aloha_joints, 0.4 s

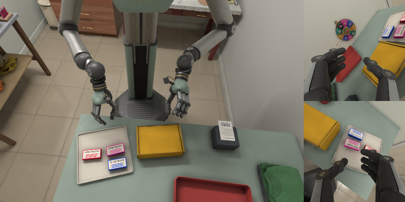R joints -11 28 -16 119 -19 -61 106, 493 -193 176, 61 10 -79, 48 -84 26, 32, tips 0 -26 145, 23 24 147, 0 24 147, -23 24 147. L joints 0 41 -47 123 23 -36 63, 532 109 281, 87 -30 -38, -49 -47 -74, 46, tips 0 33 145, 23 -30 146, 0 -31 146, -23 -30 147. Torso joints 923. Base. Camera 883 -53 942, -53 9 -84, 9 99 6
[0.003, 0.719, -0.826, 2.150, 0.402, -0.633, 1.103, 0.36, 0.000, 0.033, 0.145, 0.023, -0.030, 0.146, 0.000, -0.031, 0.146, -0.023, -0.030, 0.147, -0.199, 0.481, -0.287, 2.084, -0.339, -1.057, 1.856, 0.25, 0.000, -0.026, 0.145, 0.023, 0.024, 0.147, 0.000, 0.024, 0.147, -0.023, 0.024, 0.147, 0.923, 0.000, 0.000, 0.000]

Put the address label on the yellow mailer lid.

[0.008, 0.647, -0.896, 2.042, 0.595, -0.553, 0.717, 0.36, 0.000, 0.033, 0.145, 0.023, -0.030, 0.146, 0.000, -0.031, 0.146, -0.023, -0.030, 0.147, -0.220, 0.383, -0.174, 2.091, -0.399, -1.124, 1.971, 0.26, 0.000, -0.026, 0.145, 0.023, 0.024, 0.147, 0.000, 0.024, 0.147, -0.023, 0.024, 0.147, 0.923, 0.000, 0.000, 0.000]
